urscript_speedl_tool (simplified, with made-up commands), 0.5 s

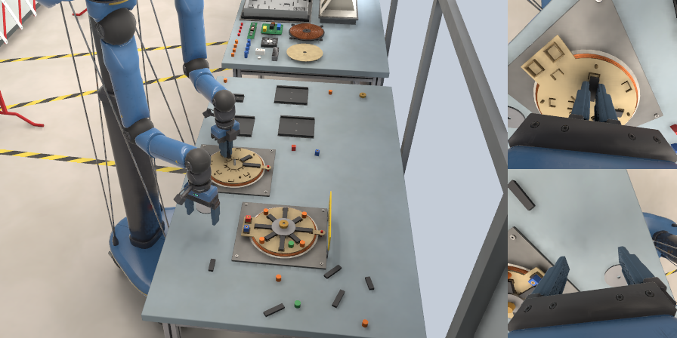R -163 1244 1232, 0 100 0, -87 0 48, 84. L -102 1261 1573, 0 100 0, 78 0 62, 14. Base. Camera 2174, 0 65 76, 100 0 0

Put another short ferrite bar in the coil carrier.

right: speedl(in_tool([0.000, 0.000, 0.000, 0.00, 0.00, 0.00]), a=5)
right: rq_move(26)
left: speedl(in_tool([0.000, -0.001, 0.016, 0.00, 0.00, 0.03]), a=5)
left: rq_move(255)
set_base([0.000, 0.000, 0.000])
